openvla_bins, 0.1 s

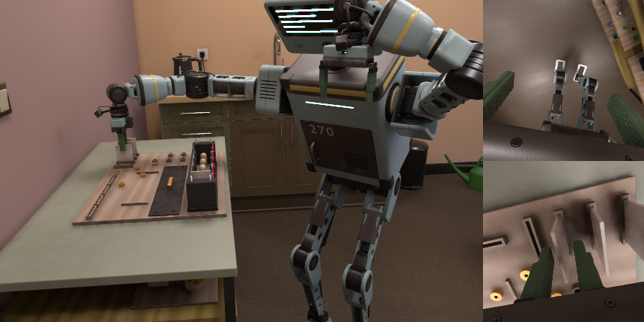R -459 -56 1537, 2 94 34, -7 -34 94, 25. L 259 -162 981, 3 94 34, -78 -20 60, 110. Base. Camera 546, -3 -94 -34

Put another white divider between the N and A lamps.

128 128 128 128 128 128 57 128 128 128 128 128 128 255 128 128 128
